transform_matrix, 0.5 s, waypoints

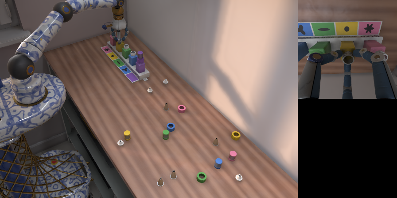R 656 214 105, 1 3 -100, 51 86 3, 30, tips 0 -22 145, 21 12 146, -20 12 146. Base. Camera -40 -1221 1110, 39 62 -69, 85 -53 1
matrix: -0.858 0.513 0.007 0.656 0.513 0.858 0.035 0.214 0.012 0.033 -0.999 0.105; gripper: 0.030; thumb: 0.000 -0.022 0.145; index: 0.021 0.012 0.146; middle: -0.020 0.012 0.146
base: 0.000 0.000 0.000

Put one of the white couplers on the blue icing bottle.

matrix: -0.859 0.512 0.005 0.659 0.512 0.858 0.039 0.200 0.015 0.037 -0.999 0.155; gripper: 0.028; thumb: 0.000 -0.022 0.146; index: 0.019 0.011 0.146; middle: -0.018 0.010 0.146
